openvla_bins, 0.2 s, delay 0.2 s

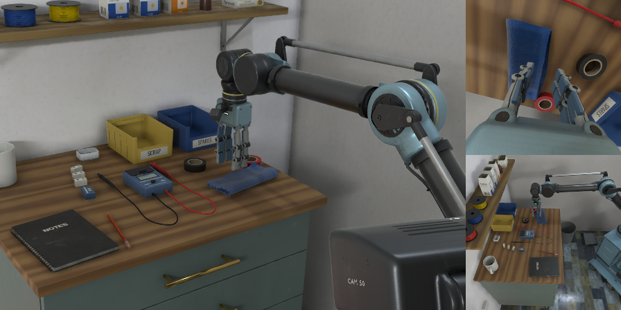R -3 8 1747, -4 93 37, -67 -30 67, 47. Camera 723, 4 -93 -38

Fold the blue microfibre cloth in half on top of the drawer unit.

115 120 103 128 128 128 255
